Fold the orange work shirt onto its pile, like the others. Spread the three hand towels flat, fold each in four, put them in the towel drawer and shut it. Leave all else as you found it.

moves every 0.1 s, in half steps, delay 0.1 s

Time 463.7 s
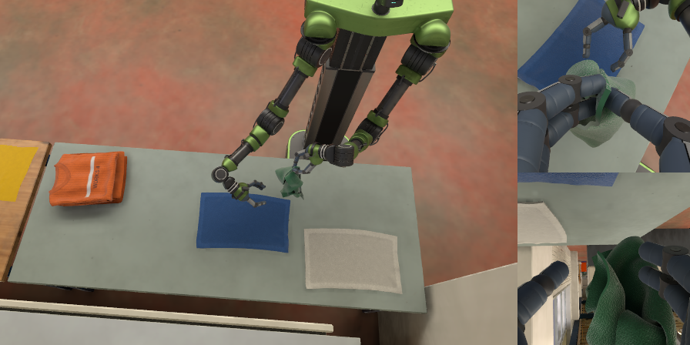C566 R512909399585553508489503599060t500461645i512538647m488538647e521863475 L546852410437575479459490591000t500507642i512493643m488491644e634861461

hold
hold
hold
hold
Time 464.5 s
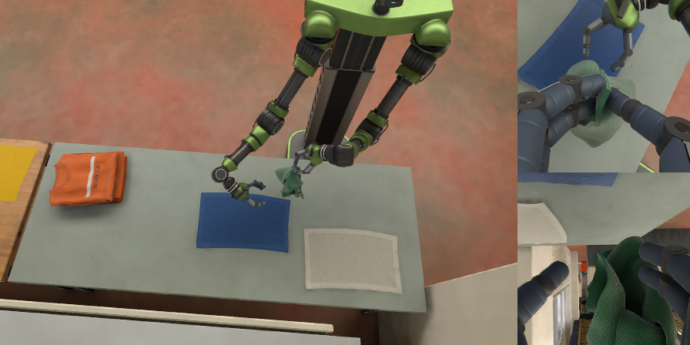C566 R512909399585553508489503599060t500461645i512538647m488538647e521863475 L546852410437575479459490591000t500507642i512493643m488491644e634861461

R505496503t500501500m500499500
R514494503500502500500
R526492503500504500500
R543490505501508498500t500505500i500496500m500496500
R554486505499510497500t500503500i500497500
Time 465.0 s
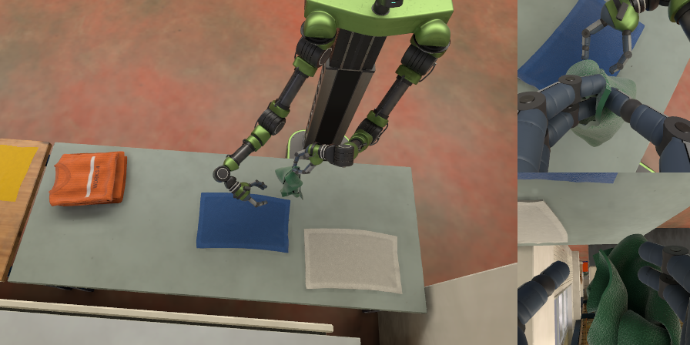C566 R515908400585552506491503600058t500462645i512537647m488537647e525866477 L546852410437575479459490591000t500507642i512493643m488491644e634861461

R562486507500510496500t500506499i500495499m500495499
R565486506500510496500t500513497i500490498m500490498
R565492506500508496500t500503500i500498500m500498500
R566500504499508497500t500498501m500501501
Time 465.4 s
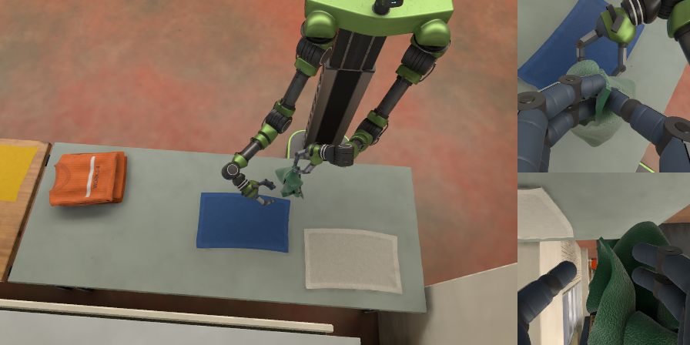C566 R527906400586551501497503600040t500472644i512530645m488529646e534874484 L547852410437575479459490591000t500507642i512493643m488491644e634861461

R564512503m500504501
R560518503
R549520502
R538516502
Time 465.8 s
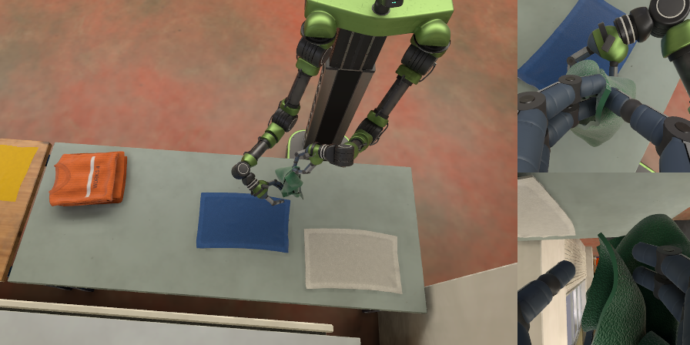C566 R537909400586550498500503600050t500466645i512532646m488533647e541878488 L546852410437575479459490591000t500507642i512493643m488491644e634861461

R522510501
hold
hold
hold
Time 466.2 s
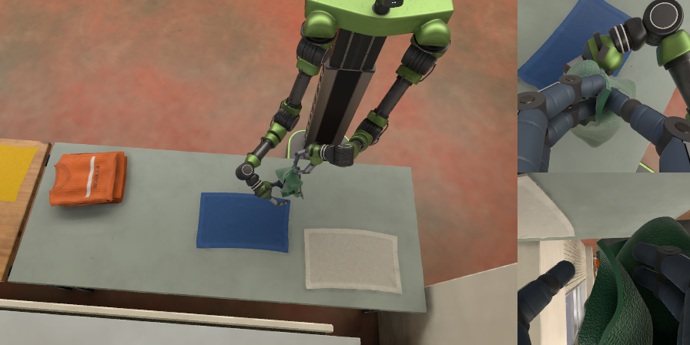C566 R539910400587550498500503600050t500466645i512532646m488533647e542878489 L546852410437575479459490591000t500507642i512493643m488491644e634861461

hold
hold
hold
hold
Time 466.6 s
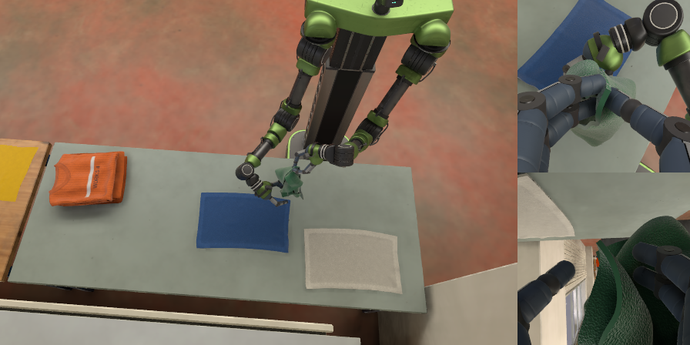C566 R539910400587550498500503600050t500466645i512532646m488533647e542878489 L546852410437575479459490591000t500507642i512493643m488491644e634861461

Rt500501500i500499500m500499500
Rt500509500i500491500m500491500
Rt500512500i500488500m500488500
Rt500503500i500499500m500499500
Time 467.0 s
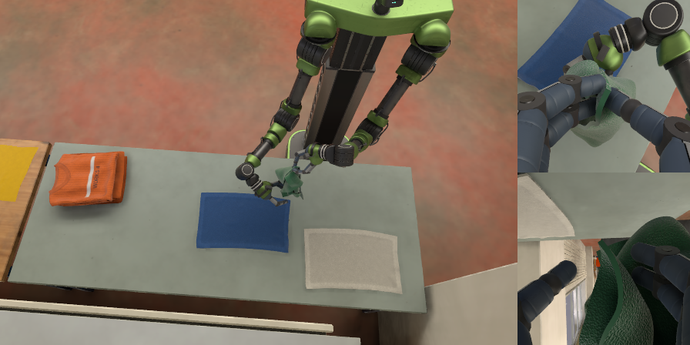C566 R539910400587550498500503600037t500472646i512527647m488527647e542878489 L546852410437575479459490591000t500507642i512493643m488491644e634861461

Rt500508498i500494499m500493499
Rt500503500i500496500m500496500
Rt500510497i500492498m500491498
Rt500516494i500487496m500486496
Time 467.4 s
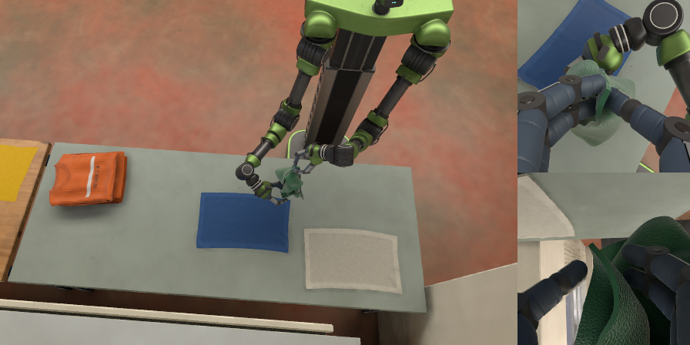C566 R539910400587550498500503600026t500479645i512521646m488521646e542878489 L546852410437575479459490591000t500507642i512493643m488491644e634861461

Rt500502500i500498500m500497500
Rt500506499i500495499m500494499
Rt500511496i500489497m500490497
Rt500520491i500483494m500483494
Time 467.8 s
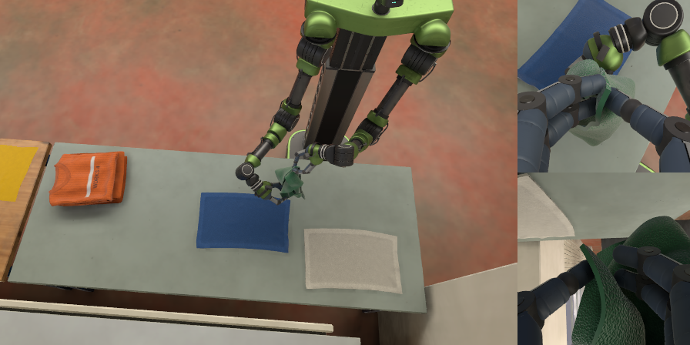C566 R539910400587550498500503600008t500488642i512514644m488513644e542878489 L546852410437575479459490591000t500507642i512493643m488491644e634861461

Rt500517491i500485494m500485494
Rt500514494i500488496m500488496
Ri500488496m500488495
hold
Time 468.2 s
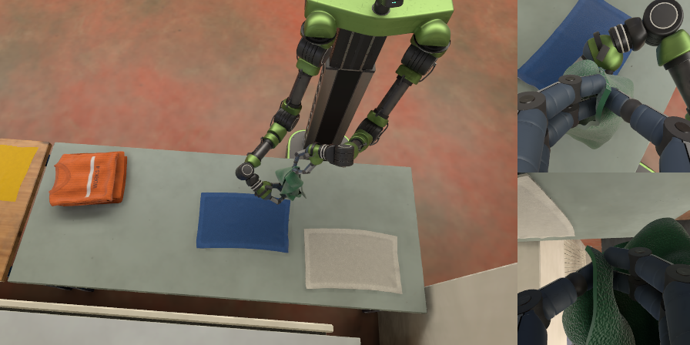C566 R539910400587550498500503600000t500494640i512509643m488508644e542878489 L546852410437575479459490591000t500507642i512493643m488491644e634861461

Rt500514493i500487495m500487495
Rt500515492i500486494m500486494
hold
Rm500486494
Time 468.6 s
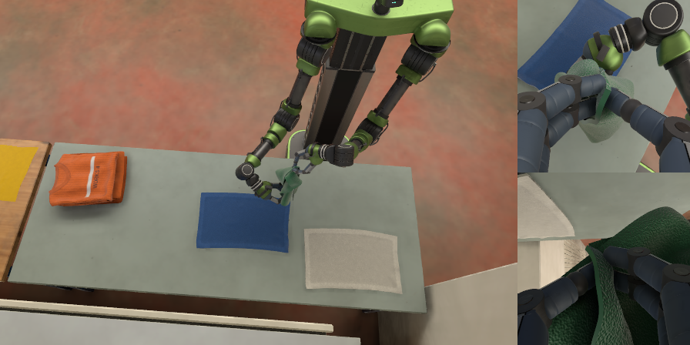C566 R539910400587550498500503600000t500494641i512508644m488508644e542878489 L546852410437575479459490591000t500507642i512493643m488491644e634861461

hold
hold
hold
hold
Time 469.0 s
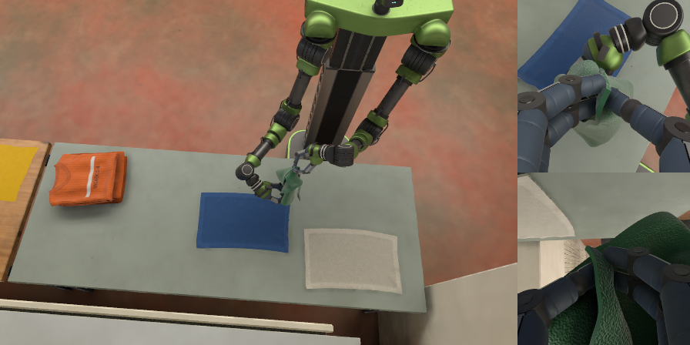C566 R539910400587550498500503600000t500494641i512508644m488508644e542878489 L546852410437575479459490591000t500507642i512493643m488491644e634861461

hold
Rt500516492
hold
Ri500486494
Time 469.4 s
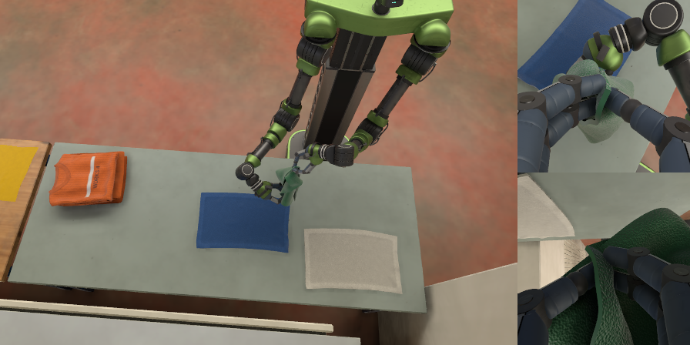C566 R539910400587550498500503600000t500494641i512508644m488508644e542878489 L546852410437575479459490591000t500507642i512493643m488491644e634861461

hold
Rm500485493
hold
Ri500485493
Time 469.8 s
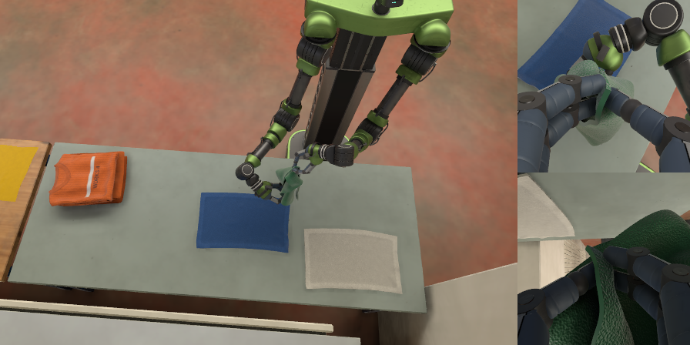C566 R539910400587550498500503600000t500494641i512508644m488508644e542878489 L546852410437575479459490591000t500507642i512493643m488491644e634861461

hold
hold
hold
hold
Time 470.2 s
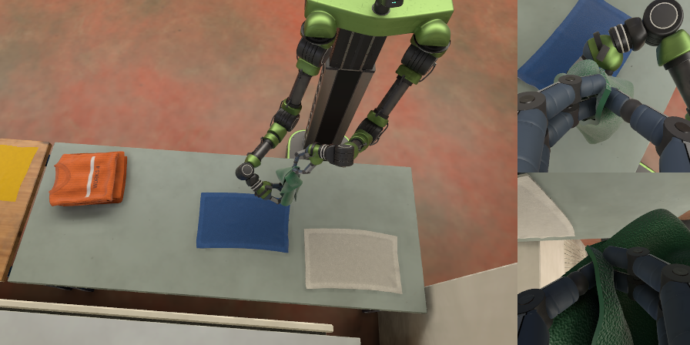C566 R539910400587550498500503600000t500494641i512508644m488508644e542878489 L546852410437575479459490591000t500507642i512493643m488491644e634861461

hold
hold
hold
hold
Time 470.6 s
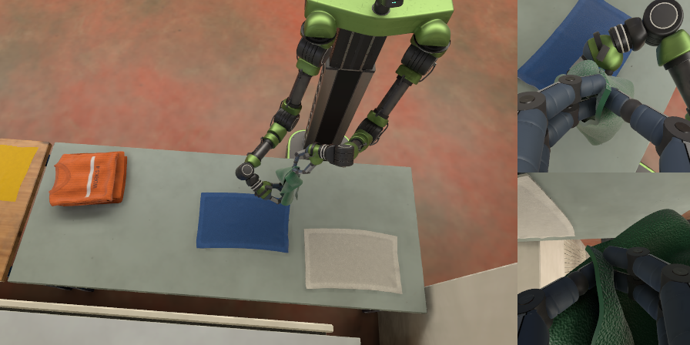C566 R539910400587550498500503600000t500494641i512508644m488508644e542878489 L546852410437575479459490591000t500507642i512493643m488491644e634861461

hold
hold
hold
hold
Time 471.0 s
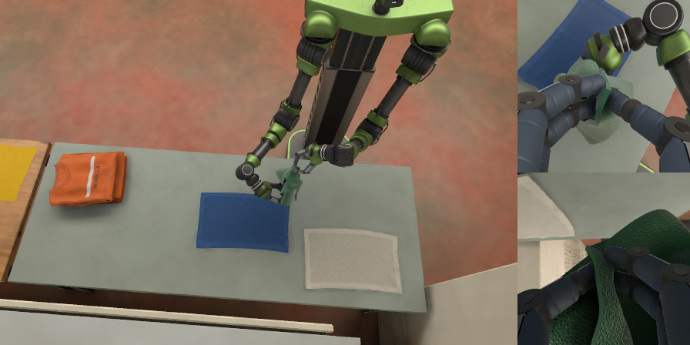C566 R539910400587550498500503600000t500494641i512508644m488508644e542878489 L546852410437575479459490591000t500507642i512493643m488491644e634861461

hold
hold
hold
hold
